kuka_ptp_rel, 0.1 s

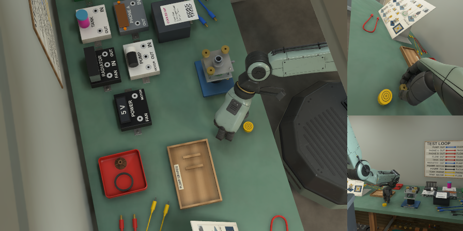R joints 30 15 63 34 -58 -65, 591 -166 20, 0 0 -100, 93 37 0, 15, tips 19 39 148, 31 73 150, 8 72 149, -14 51 68. Torso joints 825. Base. Camera 1046 186 1591, -20 -29 -94, -84 54 1

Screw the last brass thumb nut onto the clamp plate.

PTP_REL {A1 0.00, A2 -0.11, A3 0.49, A4 -0.13, A5 -0.31, A6 0.25}
GRIP(0.0)
